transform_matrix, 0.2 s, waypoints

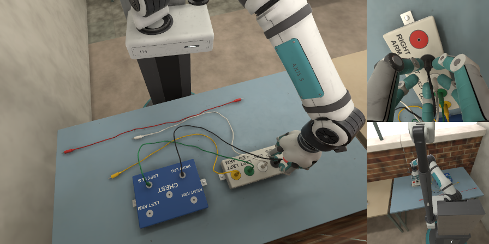R 590 387 918, 0 0 -100, 45 -89 0, 32, tips 0 -24 147, 24 -8 147, 14 19 146, -14 19 146, -23 -7 146. Base. Camera 731 74 1522, -46 0 -89, 9 99 -5
matrix: 0.891 0.455 -0.001 0.590 0.455 -0.891 -0.001 0.387 -0.002 0.000 -1.000 0.918; gripper: 0.032; thumb: 0.000 -0.024 0.147; index: 0.024 -0.008 0.147; middle: 0.014 0.019 0.146; ring: -0.014 0.019 0.146; little: -0.023 -0.007 0.146
base: 0.000 0.000 0.000

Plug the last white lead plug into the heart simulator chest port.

matrix: 0.891 0.455 -0.001 0.589 0.455 -0.891 -0.001 0.397 -0.001 0.000 -1.000 0.937; gripper: 0.036; thumb: 0.000 -0.026 0.147; index: 0.026 -0.008 0.146; middle: 0.016 0.022 0.146; ring: -0.015 0.022 0.147; little: -0.025 -0.008 0.147
